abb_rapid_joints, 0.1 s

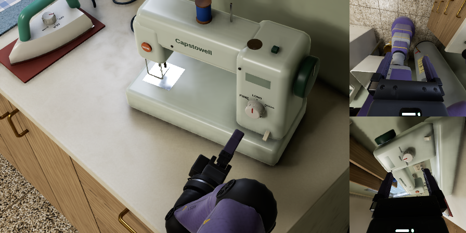R joints 56 75 -111 86 -8 -92 72, 263 -549 150, 26 -97 0, 26 6 -96, 68. L joints 103 9 -81 103 102 -98 96, 273 -49 298, 0 0 -100, 0 -100 0, 68. Torso joints 473. Camera -144 -97 1036, 48 -39 -79, -70 -71 -8
T_ROB_R: MoveAbsJ [56.2,75.4,-111.2,86.5,-7.7,-92.2,71.6], vmax, fine, tool0;
T_ROB_R: g_MoveTo 67.8;
T_ROB_L: MoveAbsJ [102.5,8.9,-80.9,103.1,102.3,-97.9,95.9], vmax, fine, tool0;
T_ROB_L: g_MoveTo 68.0;
Set_torso [472.6];

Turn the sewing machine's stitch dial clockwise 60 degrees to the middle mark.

Stop;
